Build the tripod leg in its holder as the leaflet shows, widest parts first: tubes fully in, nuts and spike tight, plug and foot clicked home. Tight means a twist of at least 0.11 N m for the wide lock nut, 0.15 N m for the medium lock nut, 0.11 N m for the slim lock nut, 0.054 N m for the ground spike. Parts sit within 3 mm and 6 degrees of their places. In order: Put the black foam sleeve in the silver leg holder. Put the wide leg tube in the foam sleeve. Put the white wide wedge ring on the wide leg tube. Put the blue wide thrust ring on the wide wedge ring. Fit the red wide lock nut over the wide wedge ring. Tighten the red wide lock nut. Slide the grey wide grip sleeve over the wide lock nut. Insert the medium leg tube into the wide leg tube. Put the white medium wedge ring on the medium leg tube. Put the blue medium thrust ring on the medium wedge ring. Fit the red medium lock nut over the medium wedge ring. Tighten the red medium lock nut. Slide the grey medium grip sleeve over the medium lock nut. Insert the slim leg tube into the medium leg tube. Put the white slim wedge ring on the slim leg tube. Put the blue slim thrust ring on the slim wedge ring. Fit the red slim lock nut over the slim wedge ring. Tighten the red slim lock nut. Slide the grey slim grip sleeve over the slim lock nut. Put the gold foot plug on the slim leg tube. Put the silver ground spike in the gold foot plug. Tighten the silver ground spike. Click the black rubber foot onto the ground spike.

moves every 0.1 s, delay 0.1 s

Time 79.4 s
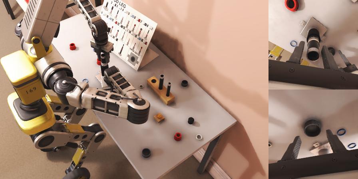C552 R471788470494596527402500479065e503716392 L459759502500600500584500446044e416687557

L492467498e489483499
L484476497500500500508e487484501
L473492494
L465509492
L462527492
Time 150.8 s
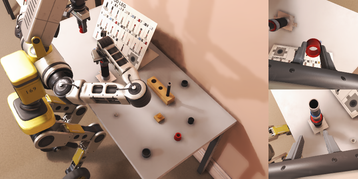C552 R461746486479586546592501540049e503702396 L433733531500600500430500571033e376685575

R504510503522478515500 L524485474500469499500e525474478
R506510505524482517500 L524485473500469500500e525475476
R509512508527490522500 L526487471500469500500
R511513509528495525500 L528488469500469500500
R510513512526498524500 L529493468500469500500
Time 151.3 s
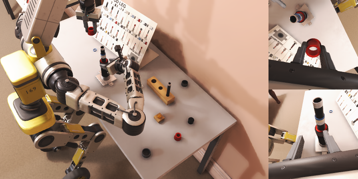C552 R463752489441552562572501569049e499724382 L446725517500600500403500524033e392671562

R508511515524500523500 L529500469500470499500
R499507516517500516500 L520509477500477499500
R489503516e501516515 L510516488499486499500
R483499518 L503513497499494499500
R482499518 L500507500500498500500
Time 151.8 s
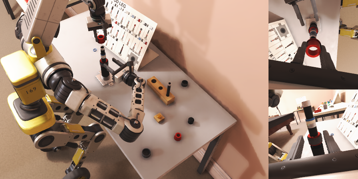C552 R465757497429500570570500571049e496743388 L459726502501600500404501472033e404665549

R482500517
R484500515
R490500510
R496500504500501500460
R499500501500501500460
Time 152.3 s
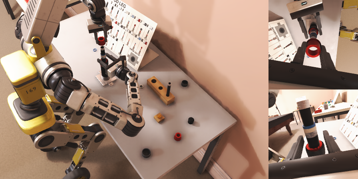C552 R457757505429500570570500571049e498746395 L459728502501600500404501471033e405665549

R500500500500500500469
hold
hold
hold
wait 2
L501507500
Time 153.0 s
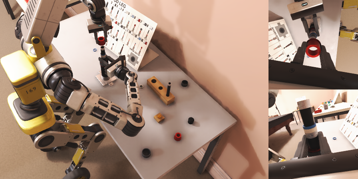C552 R456757505429500570570500571025e498746395 L459728502501600500404501471033e405665549

L501513500
L501517500
L500516500
L500515501
L500513501
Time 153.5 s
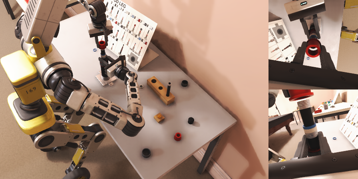C552 R456757505429500570570500571025e498746395 L460735502501600500404501471033e406667549

L500512500
L500511500
L500511500
L500511500
L500507500
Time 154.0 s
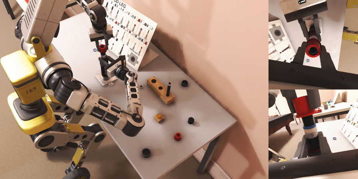C552 R456757505429500570570500571025e498746395 L460742502501600500404501471033e408669550

hold
hold
L500508500
L500517500
L500520500
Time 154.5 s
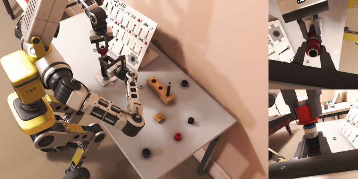C552 R456757505429500571571500571025e498746395 L460745502501600500404501471033e409670550

L500518500
L500511500
L500505501500503500500
L500502500500516500500
L500502500500531500500
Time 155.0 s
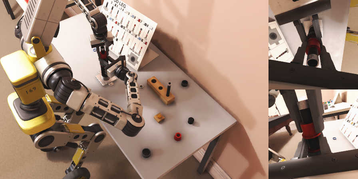C552 R456757505429500571571500571025e498746395 L460751502501600500403501475033e411672550

L500502500500543500500
L500502500500551500500
L500502500500555500500
L500502500500556500500
L500502500500556500500e504514506
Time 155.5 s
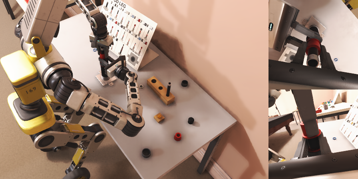C552 R456757505429500571571500571025e498746395 L460751502501600500419501558033e413679555

L500502500500555500500
L500502500500555500500
L499502500500555500500
L499502500500556500500
L499502500500556500500e504511502
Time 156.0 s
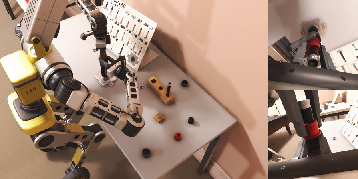C552 R456757505429500571571500571025e498746395 L459751502500600499507501600033e415687559

L500502501500555501500
L500502501500555500500
L500502501500556500500
L500502501501556500500
L500502501501555500500
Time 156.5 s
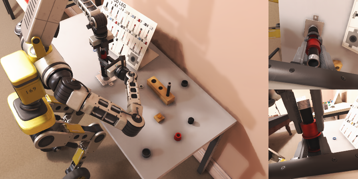C552 R456757505429500571571500571025e498746395 L459751502500600499589501545033e416694560

L500502501500555500500e503508500
L500502501500555500500
L500502501500556500500
L500502501500556500500
L500502501500555500500
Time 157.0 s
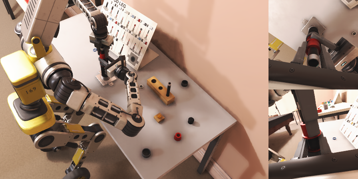C552 R456757505429500571571500571025e498746395 L459751502500600500585500447033e418699561

L501502501500555500500
L501502501500556500500e502507500
L501502501500556500500
L501502501500553500500
L501502501500543499500
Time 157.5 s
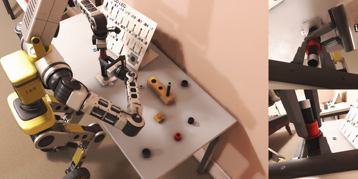C552 R456757505429500571571500571025e498746395 L460751502500600500508500400033e419703561

L501502501500530499510
L501502501501516500500
L500501500500503500500
L500500500500485500500
L500500501500469500500
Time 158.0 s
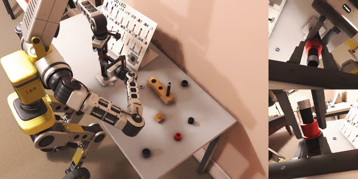C552 R456757505429500570570500571025e498746395 L460752502500600500466500406043e420706561

L500500500500457500500e498491500
L500499500500449500500
L499499501500446500500
L500500501500445500500
L500500500500445500500
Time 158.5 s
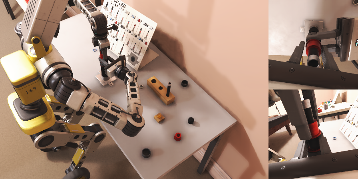C552 R456757505429500570570500571025e498746395 L460752503500600501550500414043e419702561

L500500500500445500500e497488499
L499500500500446500500
L499500500500446500500
L500500500500445500500
L500500500500445500500
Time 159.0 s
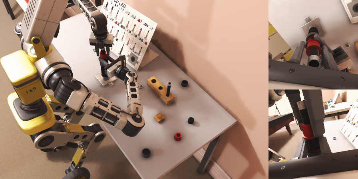C552 R456757505429500570570500571025e498746395 L459752503499600500600501498043e417697561

L500499500500445500500
L500500500500445500500
L500500500500446500500e497487497
L500500500500446500500
L500499499500445500500
